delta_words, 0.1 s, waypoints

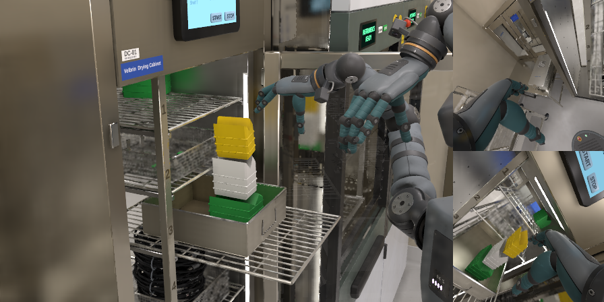R 121 304 1219, -22 88 43, -85 -39 36, 96, tips 15 -12 123, 21 105 124, 4 106 125, -12 107 122, -28 104 102. L 240 244 824, 0 100 0, 95 0 30, 96, tips 15 12 123, 21 -106 124, 4 -106 125, -13 -107 122, -28 -104 102. Camera 612, -1 30 95, 100 2 0

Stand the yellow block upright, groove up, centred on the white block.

done
